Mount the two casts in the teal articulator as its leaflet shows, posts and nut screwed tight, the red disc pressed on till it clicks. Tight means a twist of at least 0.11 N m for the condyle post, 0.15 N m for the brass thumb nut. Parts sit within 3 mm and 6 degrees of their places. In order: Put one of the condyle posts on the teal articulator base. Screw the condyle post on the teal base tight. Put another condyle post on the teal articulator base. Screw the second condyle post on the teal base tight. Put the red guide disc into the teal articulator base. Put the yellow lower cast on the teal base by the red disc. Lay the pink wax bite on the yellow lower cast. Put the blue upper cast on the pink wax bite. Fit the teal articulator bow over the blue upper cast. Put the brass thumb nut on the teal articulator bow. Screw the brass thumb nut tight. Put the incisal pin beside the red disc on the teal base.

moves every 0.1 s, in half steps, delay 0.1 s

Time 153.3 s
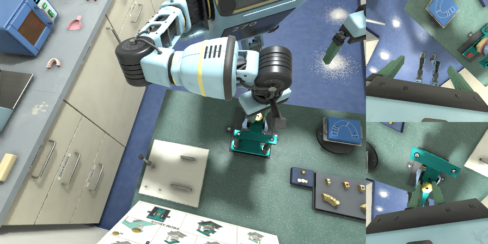C565 R529653317499600499404499473024e456605338 L591633350500600499403500475110e655598387

R502510501503616499500
R502510501503616499500
R502510501501614498500
R502510501501614498500e498484508
R502510501502616497500e500480509
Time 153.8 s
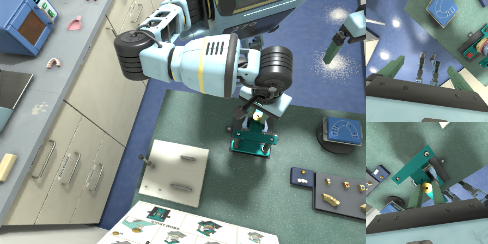C565 R529653317499600499436500577024e456599340 L591633350500600499403500475110e655598387

R502510501501602498500e498484508
R501510503501560498500e500490504
Re497500501
hold
hold
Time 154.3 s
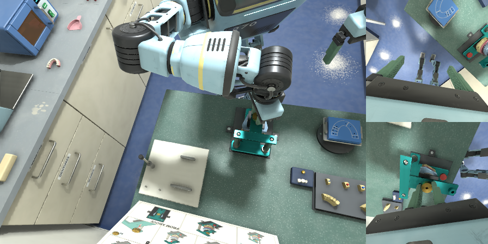C565 R529653317500600499479501598024e456597341 L591633350500600499403500475110e655597387

R500500500500500500500
hold
hold
hold
R500500500500500500513
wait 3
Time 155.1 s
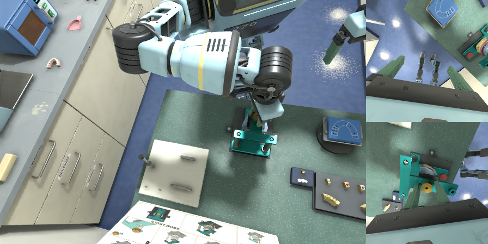C565 R529653317500600499479501598037e456597341 L591633349500600499403500475110e655597387

R500500500500492500500
R500500500500454500500
R500500500500412500500
R500500500500392500500e498520492
R500500500500386500500
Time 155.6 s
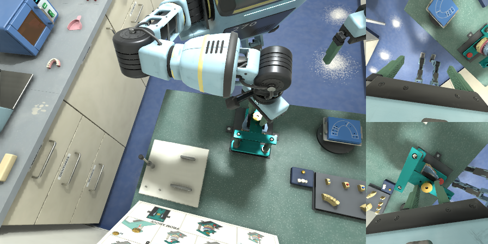C565 R530653317500600500439500580037e456599340 L591633349500600499403500475110e655597387

R500500500500386500500e499518493
R500500500499386502500
R500500500499386502500e501514494
R500500500500386500500
R500500500500386500500
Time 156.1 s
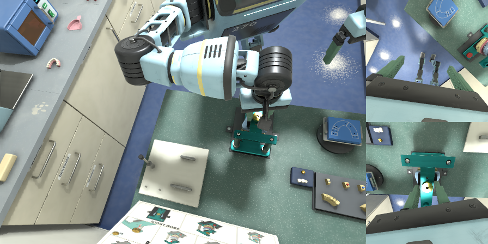C565 R530652317500600500401500486037e456604338 L591633349500600499403500475110e655597387

R498502499499386502500e500514496
R500502500497386501500
R502500501498386499500
R500500500500388500500e500514496
R498500499499388502500
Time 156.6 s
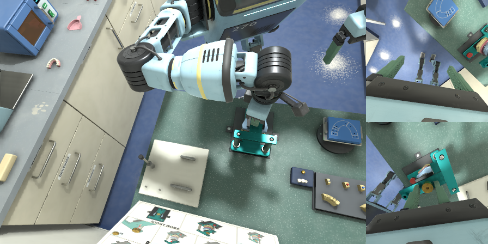C565 R530653317500600500464500407037e456609337 L591633350500600499403500475110e655597387

R500500500499386502500
R500502500500386500500e502510497
R501500498498386499500
R500500500498386499500
R500500500499386502500
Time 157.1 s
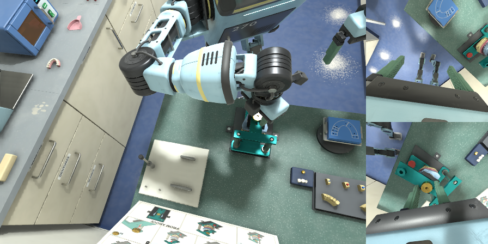C565 R530653317500600500563500422037e456612336 L591633350500600499403500475110e655597387

R500500500499386502500e505512496
R500500500498386499500
R500500500498386499500e498508499
R498500499499386502500
R500500500499386502500
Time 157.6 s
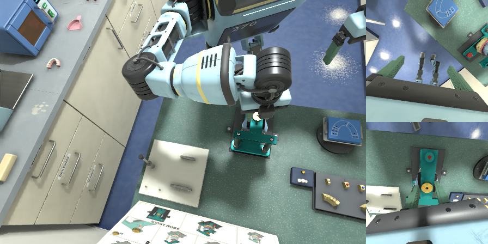C565 R529653317500600500599500517037e457616335 L591634349500600499403500475110e655597387

R500500500500386500500e498510499
R500502500500394500480
R500500500498434499500
hold
R500500500500496500500
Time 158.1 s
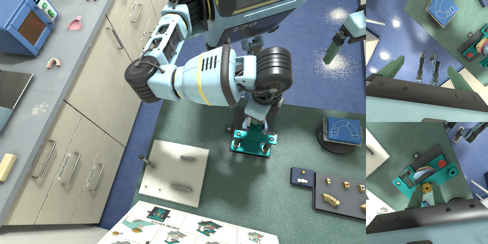C565 R530653317500600500555500584025e457619334 L591633350500600499403500475110e655598387

hold
R500504500500500500492
R500508500500510500500
R501508498500548500500
R501508498502590501500e496494503
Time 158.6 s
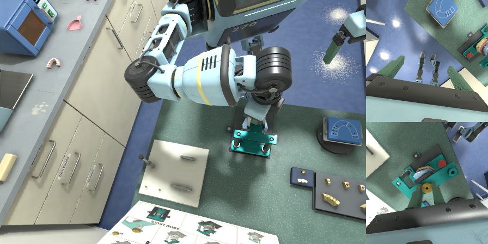C565 R530653317500600500560500580025e457619334 L591633350500600499403500475110e655598387

R500508500501610498500e495486504
R500508500501614498500e494492503
R500508500503616499500e496494503
R500508500503616499500e496492503
R500508500501616498500e496492503
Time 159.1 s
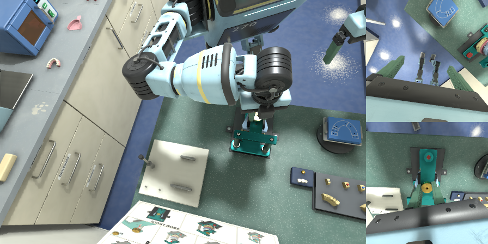C565 R529653317500600500600500493025e457616335 L591633350500600499403500475110e655598387

R500508500501616498500e495488504
R500508500503616499500
R500508500503616499500
R500508500501616498500e498488503
R500508500501614498500e498488503
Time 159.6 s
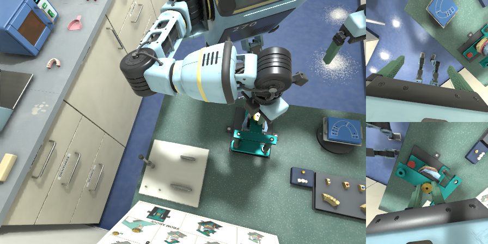C565 R529653317500600500542500409025e456613336 L591633350500600499403500475110e655598387

R502508501503614499500e498488503
R502508501503616499500e498490503
R502510501503616499500e498490503
R502510501503616499500e498490503
R502510501503616499500e500486504
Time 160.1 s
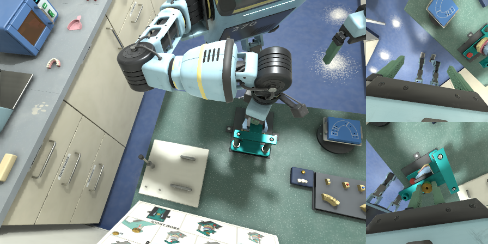C565 R529653317499600499434499425024e456608337 L591633350500600499403500475110e655597387

R502510501503614499500
R502510501501614498500
R502510501501616498500e497488505
R502510501502616497500e496484507
R502510501502616497500e499486506
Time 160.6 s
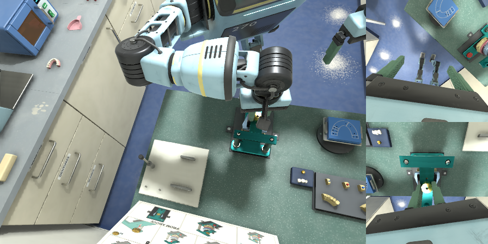C565 R529653317499600499401499510024e456604338 L591633350500600499403500475110e655597387

R502510501501616498500e499486506
R502510501503616499500e499486506
R501510503501614498500e499486506
R501510503501608498500e499486506
R502510501501568498500
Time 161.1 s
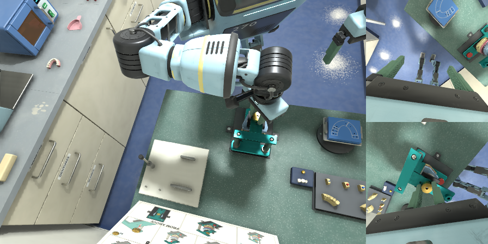C565 R529653317499600499468501595024e456599340 L591633350500600499403500475110e655597387

R502510501503526499500
hold
hold
R500500500500500500500
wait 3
R500500500500500500513
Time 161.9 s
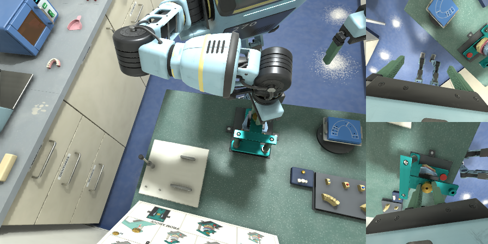C565 R529653317499600499479500598024e456598341 L591633350500600499403500475110e655597387

hold
hold
hold
R500500500500482500500
R502500501500438500500
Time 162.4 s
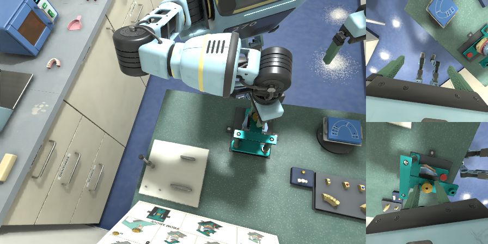C565 R529653317499600499477500597037e456598341 L591633349500600499403500475110e655597387

R502500501500400500500e497518494
R500500500500386500500
R498498499500384500500
R498498499500382500500e498514495
R500500500499382502500
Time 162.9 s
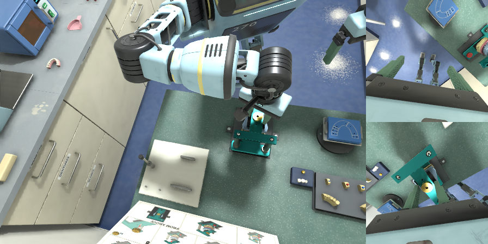C565 R530653317500600500413500549037e456603339 L591633350500600499403500475110e655597387

R502500501499382502500
R500502500500382500500e501518494
R501500498498382499500
R500500500498384499500
R500500500499384502500e503512495
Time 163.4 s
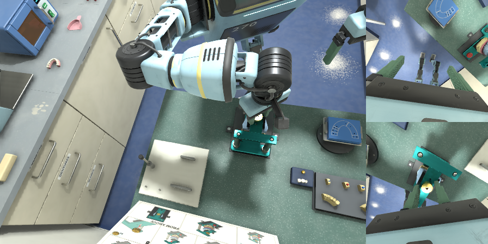C565 R530653317500600500416500445037e456607337 L591634349500600499403500475110e655598387

R500502500499382502500
R500500500499382502500
R500502500500382500500e499512497
R500500500498382499500
R500498500498384499500
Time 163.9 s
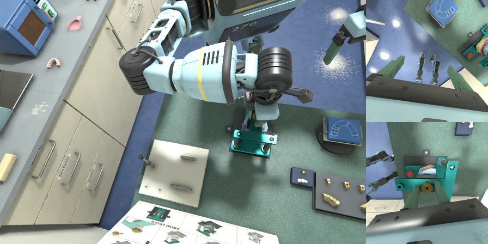C565 R530653317500600500510500401037e456611336 L591634349500600499403500475110e655597387

R500500500499384502500
R500500500499400502480e504506497
R500500500500444500500
hold
hold
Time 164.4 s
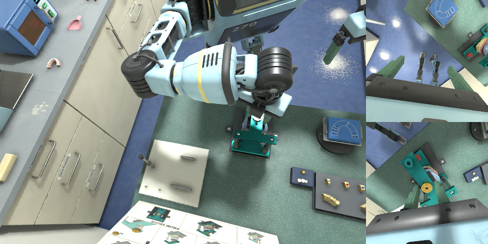C565 R530653317500600500584500445037e457614335 L591633349500600499403500475110e655597387

hold
hold
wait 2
R500502500500500500492
R500506500
R500510500500518500500
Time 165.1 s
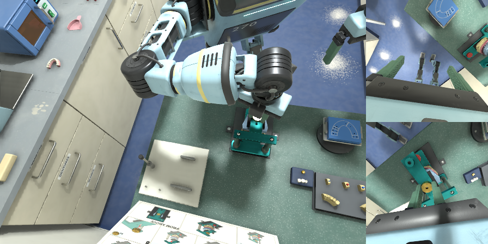C565 R529653317500600500584500446024e457614335 L591633350500600499403500475110e655597387

R500510500500560500500
R500510500500598500500
R500510500500612500500e498488503
R500510500500614500500e498488503
R500510500503616499500e498488503
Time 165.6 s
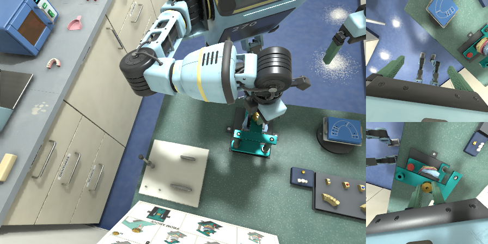C565 R529653317500600500528500404024e456612336 L591633350500600499403500475110e655597387

R500510500503616499500e498490503
R500510500501614498500e498490503
R500510500503614499500e498490503
R500510500503616499500e498490503
R500510500503606499500e501490503
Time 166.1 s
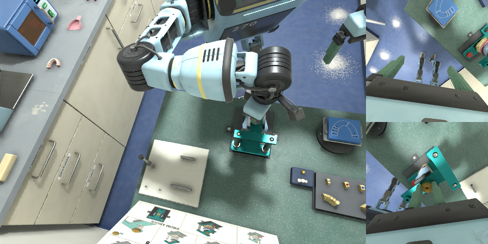C565 R529653317500600499431500428025e456609337 L591633350500600499403500475110e655597387

R500510500503580499500e498492503
R500510500503560499500
R500510500502552501500
R500510500502544501500
hold
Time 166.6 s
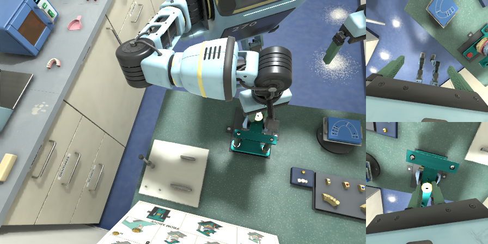C565 R530653317500600499402499482025e456606338 L591633350500600499403500475110e655597387

R500510500501510498500
hold
hold
R500500500500500500500
hold
hold
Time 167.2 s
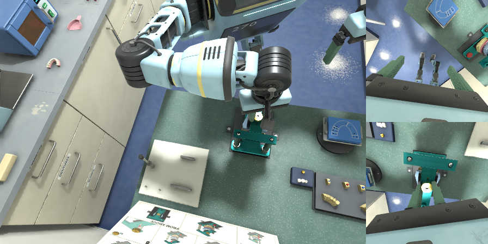C565 R530653317500600500401500488025e456606338 L591633349500600499403500475110e655597387

hold
R500500500500500500519
hold
hold
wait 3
R497492498502504501500
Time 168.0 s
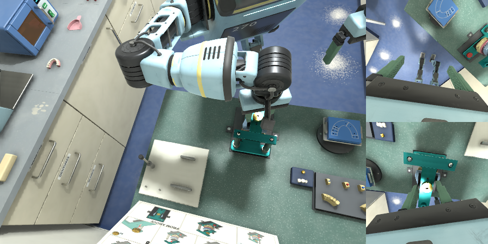C565 R530653317500600499401500488044e456606338 L591633349500600499403500475110e655597387

R490482497
R465468490500504500500
R435462482
R407470474500504500500
R389486468500504500497e426508534
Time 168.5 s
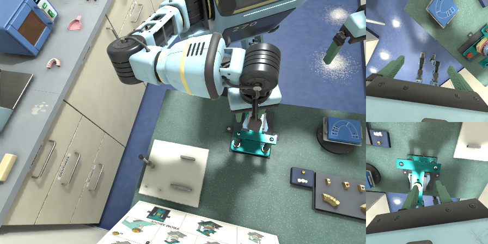C565 R520646314500600500400500491044e450605340 L591633350500600499403500475110e655597387

R382498466500506500500
R382502466500508500500
R382506464499508502500
R382506464499506502500e445518538
R382506466499506502500e448516540
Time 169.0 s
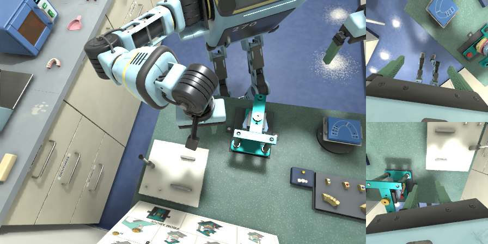C565 R485646304500600500400500498041e428611352 L591633349500600499403500475110e655597387

R382504466499508502496e458516534
R382506466500508500500e466518529
R384506465500506500500e473514524
R394504469499504502500
R410504473499504502500
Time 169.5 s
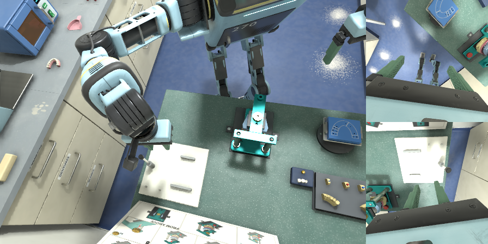C565 R454647295501600500400501503037e419615360 L591633349500600499403500475110e655597387

R436502480
R461502488499502502500
R482500495
hold
hold
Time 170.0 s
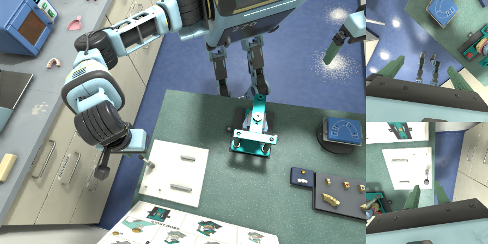C565 R444648292500600500400500505037e418616361 L591633350500600499403500475110e655597387

hold
R501508498
R501516498502500501500
R501528498
R501534498
R499530497
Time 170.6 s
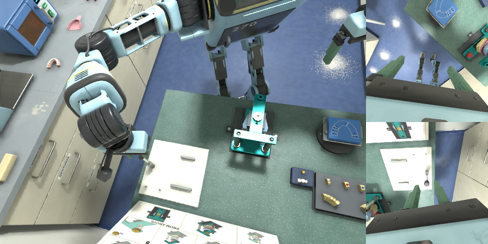C565 R444652292499600501400499505037e417618361 L591633349500600499403500475110e655597387

R498520499
R500510500
R502504501
hold
R500500500500500500463
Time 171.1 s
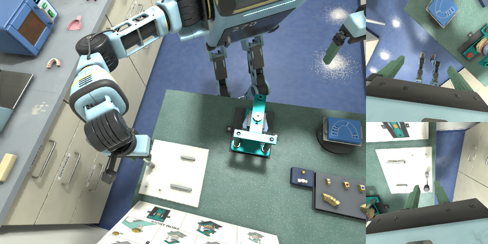C565 R444656291499600501400499505037e417619361 L591633350500600499403500475110e655597387

hold
hold
hold
hold
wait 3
R500488500
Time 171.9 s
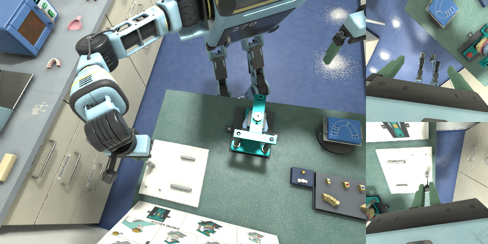C565 R444656291499600501400499505012e417619361 L591633349500600499403500475110e655597387

R500472500
R502454501
R503444502e511476492
R511452504e511476492
R527468513e507484495
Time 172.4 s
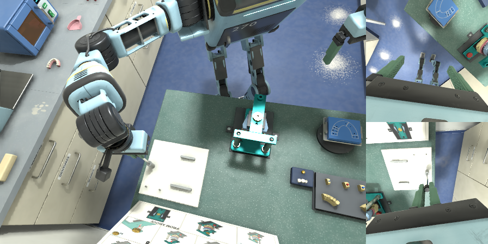C565 R445645292499600500400499505012e419615360 L591633349500600499403500475110e655597387

R551478524e506488497
R575478535e506488497
R593474543e511486492
R602472547e519480486
R604474548e527476481
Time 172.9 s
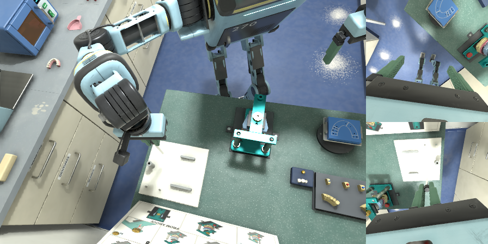C565 R460639299499600500400499505012e421612359 L591633349500600499403500475110e655597387

R604474548e533472477
R606472548
R606472548
R604472548
R604474548e555462476
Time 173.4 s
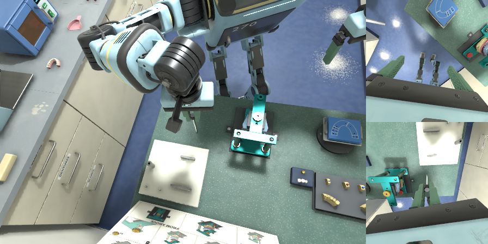C565 R488632312499600500400499505012e430605353 L591633350500600499403500475110e655597387

R605474549e561458477
R605472549e570458477
R605472547e573460479
R601474545e578460484
R591478542e573464488
